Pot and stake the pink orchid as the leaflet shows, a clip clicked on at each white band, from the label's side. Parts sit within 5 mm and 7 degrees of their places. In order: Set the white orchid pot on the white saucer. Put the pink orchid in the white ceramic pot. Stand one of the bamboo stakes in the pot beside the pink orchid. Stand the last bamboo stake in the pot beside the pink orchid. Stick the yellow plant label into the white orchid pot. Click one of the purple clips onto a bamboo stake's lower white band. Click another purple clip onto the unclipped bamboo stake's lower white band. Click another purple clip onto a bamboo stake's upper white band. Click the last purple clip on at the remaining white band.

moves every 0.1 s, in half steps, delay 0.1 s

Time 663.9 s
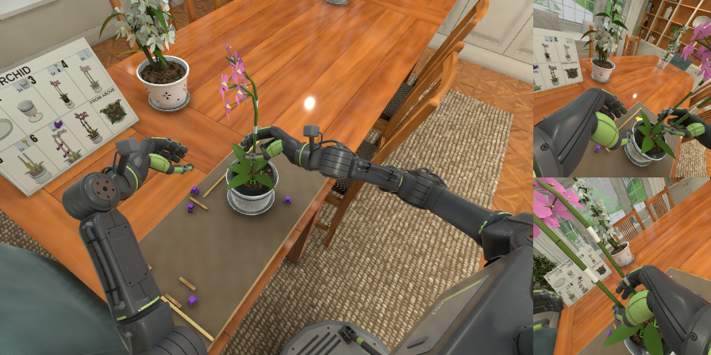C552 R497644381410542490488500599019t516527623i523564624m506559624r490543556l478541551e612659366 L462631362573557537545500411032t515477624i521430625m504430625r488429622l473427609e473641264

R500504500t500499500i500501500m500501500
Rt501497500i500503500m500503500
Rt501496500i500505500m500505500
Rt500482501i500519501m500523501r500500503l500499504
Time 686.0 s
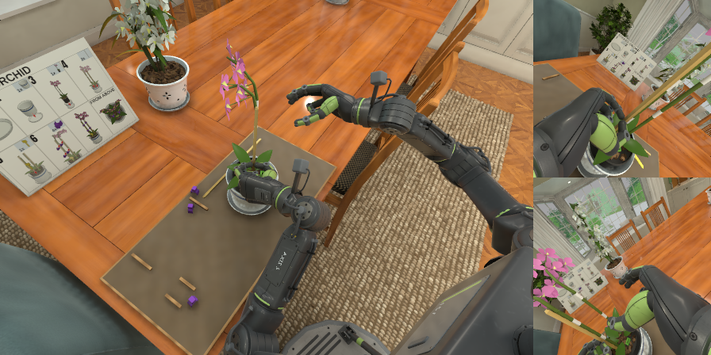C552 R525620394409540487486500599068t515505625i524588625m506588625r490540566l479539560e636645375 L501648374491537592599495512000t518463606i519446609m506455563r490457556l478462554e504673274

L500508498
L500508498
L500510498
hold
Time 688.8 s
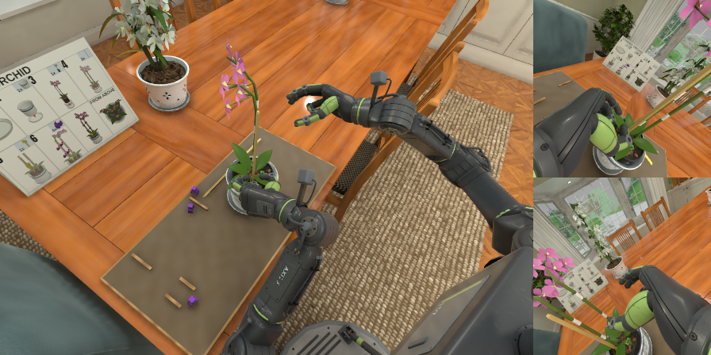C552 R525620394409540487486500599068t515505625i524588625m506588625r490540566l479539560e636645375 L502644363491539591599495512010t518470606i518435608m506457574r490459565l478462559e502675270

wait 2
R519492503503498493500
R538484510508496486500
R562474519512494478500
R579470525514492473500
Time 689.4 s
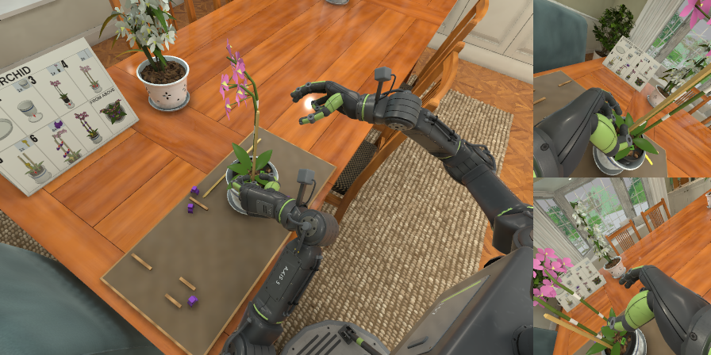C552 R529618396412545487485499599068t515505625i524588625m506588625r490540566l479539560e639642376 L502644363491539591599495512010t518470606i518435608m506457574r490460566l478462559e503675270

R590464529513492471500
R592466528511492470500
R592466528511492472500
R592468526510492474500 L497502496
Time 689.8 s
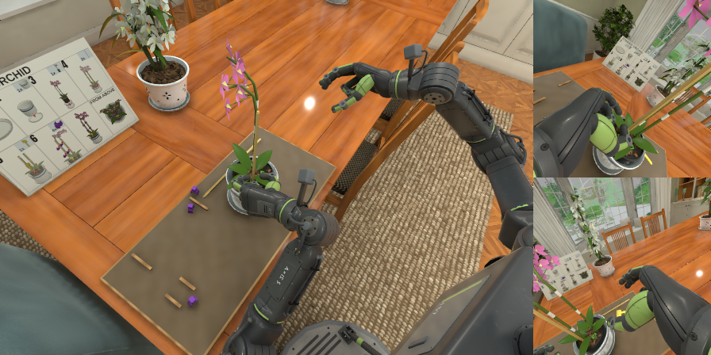C552 R548611402423563487478494597068t515505625i524588625m506588625r490540566l479539560e651631375 L502644363491539591599495512010t518470606i518435608m506457574r490460566l478462559e503675270

R594468526508492474500
R594470524508494474500
R593472522506494477500
R595472522506494479500
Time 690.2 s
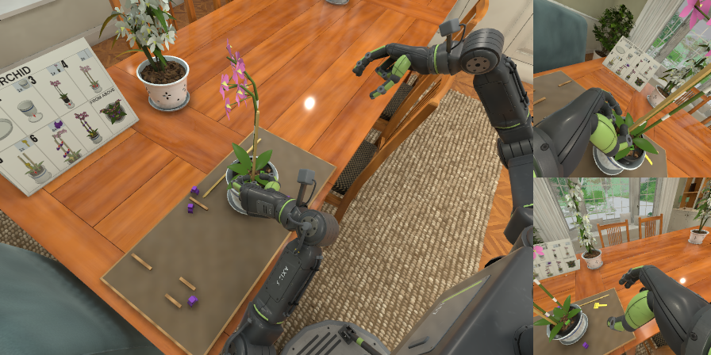C552 R569604408437577487472493596068t515505625i524588625m506588625r490540566l479539560e660623373 L502644363491539591599495512010t518470606i518435608m506457574r490460566l478462559e502675270

R597474519505496481500
R597474518503496483500
R596476516503496485500
R598478513503498485500
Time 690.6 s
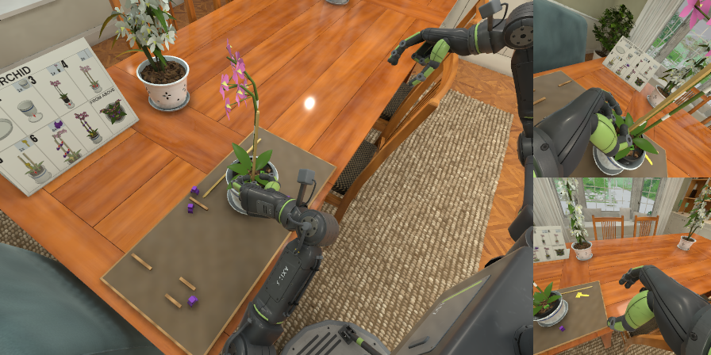C552 R591598412449585487467494594068t515505625i524588625m506588625r490540566l479539560e667618370 L502644363491539591599495512010t518470606i518435608m506457574r490460566l478462559e502675270

R599478509502500487500
R601478507500500490500
R600480505499500492500
R600482503499500494500
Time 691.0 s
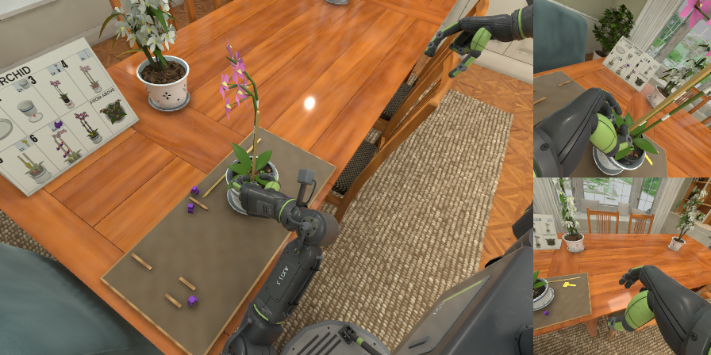C552 R613593415456589488466496594068t515505625i524588625m506588625r490540566l479539560e672615366 L502644363491539591599495512010t518470606i518435608m506457574r490460566l478462559e502675270

R598484501499500496500
R589486497497502496500
R566490494
R540496495
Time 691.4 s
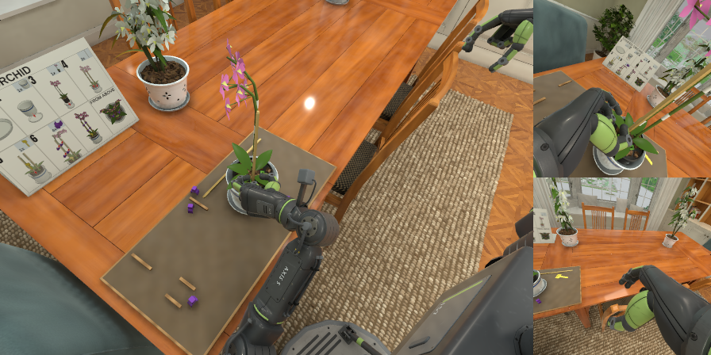C552 R634589416459590486466499594068t515505625i524588625m506588625r490540566l479539560e675613364 L502644363491539591599495512010t518470606i518435608m506457574r490460566l478462559e502675270

R518500497
hold
hold
hold
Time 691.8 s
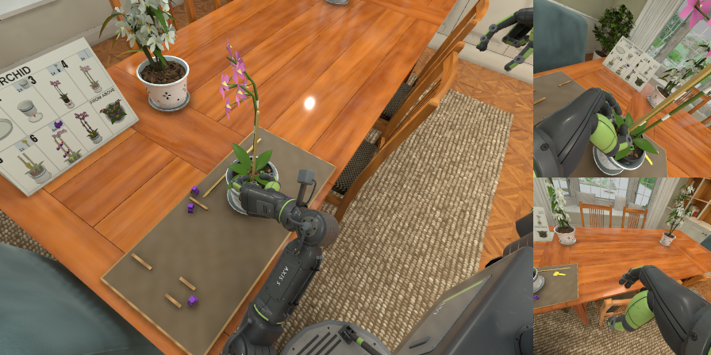C552 R639588416459590486466499594068t515505625i524588625m506588625r490540566l479539560e676612363 L502644363491539591599495512010t518470606i518435608m506457574r490460566l478462559e502675270

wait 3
R499504494
R497506492
hold
hold
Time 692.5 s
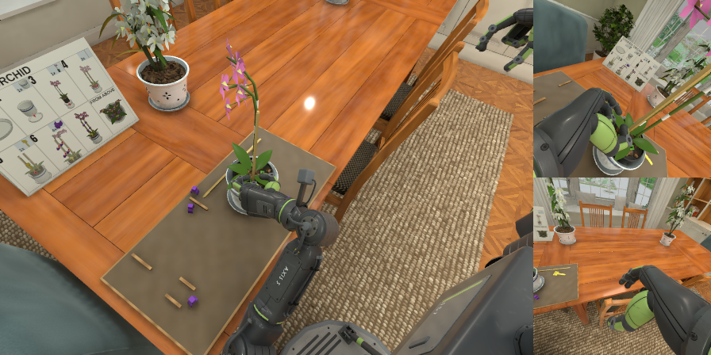C552 R639588415459590486466499594068t515505625i524588625m506588625r490540566l479539560e676612363 L502644363491539591599495512010t518470606i518435608m506457574r490460566l478462559e502675270

hold
B500500502
B502498508
B505495518
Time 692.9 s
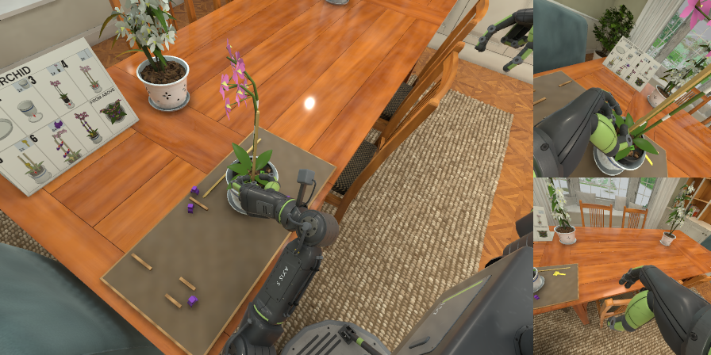C552 R638588415459590486466499594068t515505625i524588625m506588625r490540566l479539560e676612363 L501644362491539591599495512010t518470606i518435608m506457574r490460566l478462559e502675270

B508492529
B511490540
B513487549
B516485557
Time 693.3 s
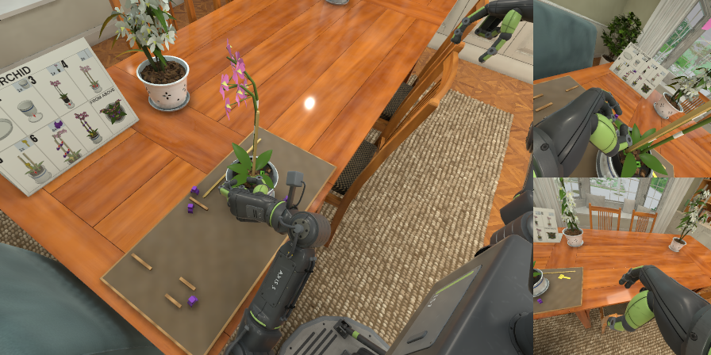C552 R620588426461590482455499589068t515505625i524588625m506588625r490540566l479539560e664612379 L491644357480539590597495524010t518470606i518435608m506457574r490460566l478462559e502675266

B518483565
B520482571
B521482575
B522481579
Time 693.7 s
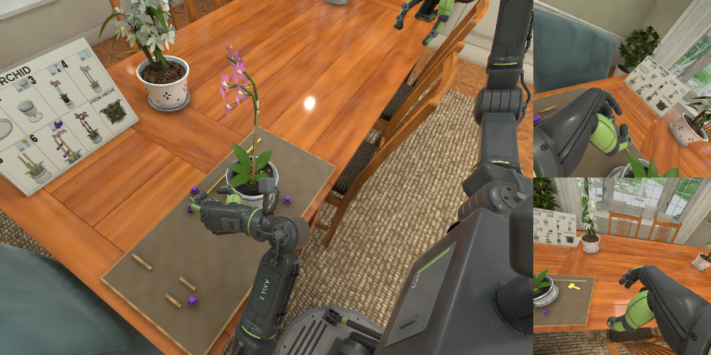C552 R591588438465590475440499580068t515505625i524588625m506588625r490540566l479539560e646612396 L475644348465539585591495540010t518470606i518435608m506457574r490460566l478462559e502675261

B522480581
B522480580
B522480579
B521481576
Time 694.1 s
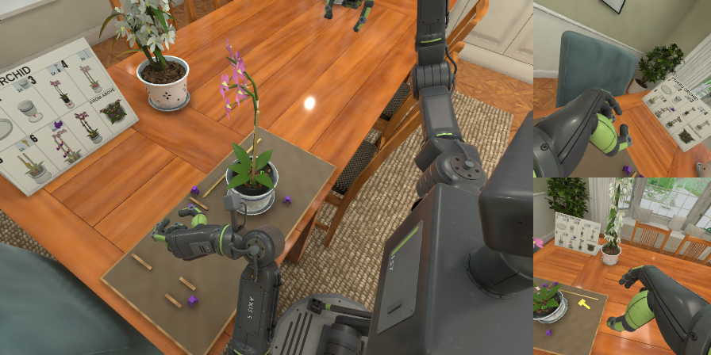C552 R548588446472590467423499564068t515505625i524588625m506588625r490540566l479539560e611612418 L457644331446539574579495561010t518470606i518435608m506457574r490460566l478462559e505675252

B520482572
B518484566
B516486559
B514488550
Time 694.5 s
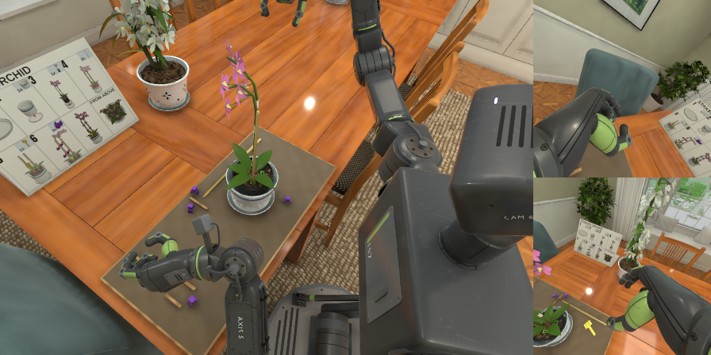C552 R510589444480590462411499546068t515505625i524588625m506588625r490540566l479539560e577612431 L445644313431540561565495576010t518470606i518435608m506457574r490460566l478462559e508675245

B511489540
B508492531
B505495520
B502498509
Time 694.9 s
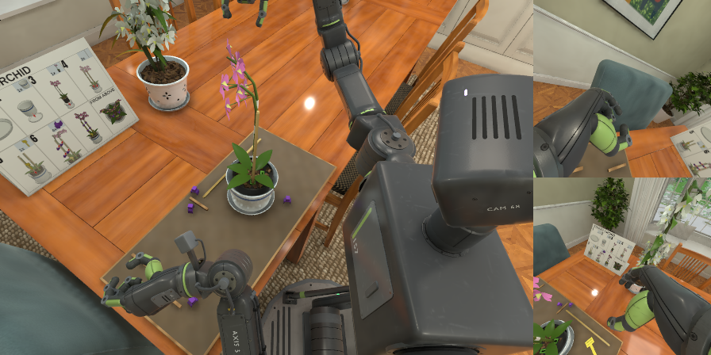C552 R490589440484590460407499536068t515505625i524588625m506588625r490540566l479539560e555612434 L440644302425540553556495583010t518470606i518435608m506457574r490460566l478462559e511675242

hold
hold
hold
hold
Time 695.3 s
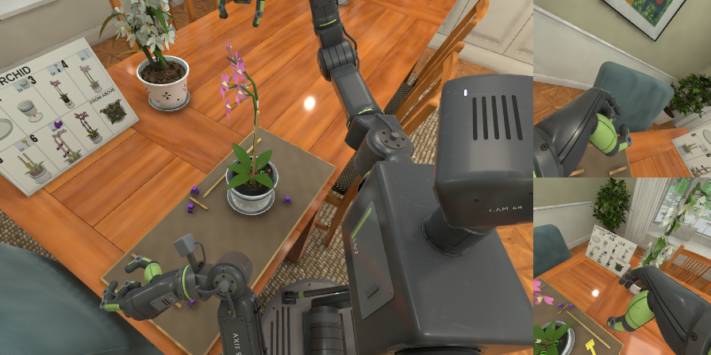C552 R489588439484590460406499535068t515505625i524588625m506588625r490540566l479539560e553612434 L441644301424539552555495583010t518470606i518435608m506457574r490460566l478462559e511675241

hold
hold
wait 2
Rt500499500i500502500m500497500
Rt500494500i497508500m499480493
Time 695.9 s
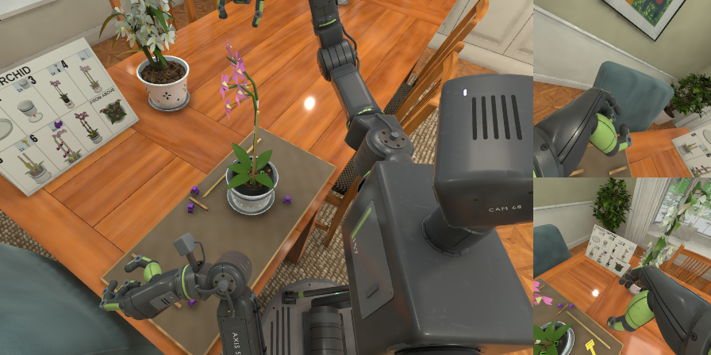C552 R489588439484590460406499535068t515505625i524588625m506588625r490540566l479539560e553612434 L440644301424539552555495583010t518470606i518435608m506457574r490460566l478462559e511675241

Rt500488500i494511500m499464476
Rt500485499i494511500m500463459
Rt500489498i494510498m501477459
Ri497506498
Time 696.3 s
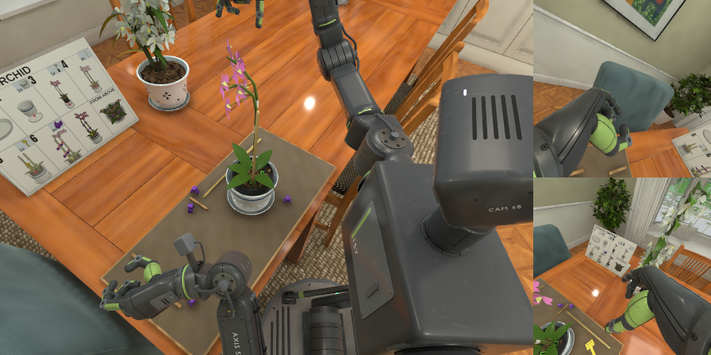C552 R489588439484590460406499535067t515494625i518599625m505552601r490540566l479539560e553612434 L440644301424539552555495583010t518470606i518435608m506457574r490460566l478462559e511675241

hold
Rt500499500m500499497
hold
hold
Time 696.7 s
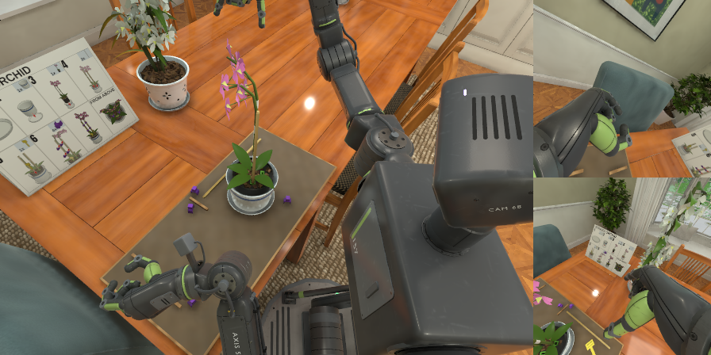C552 R489588439484590460406499535072t515488623i515605624m506544575r490540566l479539560e553612434 L440644301424539552555495583010t518470606i518435608m506457574r490460566l478462559e511675241

hold
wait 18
R493522497506490499500t500504501i500492502 L508490513507512503500
R484544499513480496500t500511501i500482497 L517478527515526505500
R474566501521468494500t500513501 L528464542518538509500e488486480
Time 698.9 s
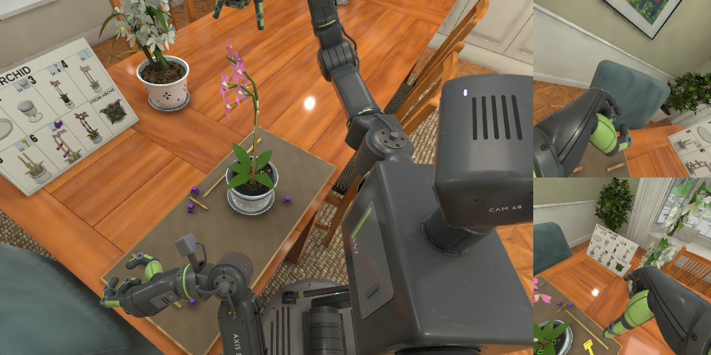C552 R487591440487592462405499531067t515490624i515601625m506543575r490540566l479539560e553612434 L441642303427537558560493580010t518470606i518435608m506457574r490460566l478462559e512675241

R468580502527460493500t500512499i500486489 L537452550516546511500e466460457
R467584500528456495500t500510493i501488485 L546444555510548508500e453444462
R471582497526452497500t500512486i501489488 L556442555501546506500e455446486
R477578496524452498500t501511484i501490494 L567442555490540504500e451442513
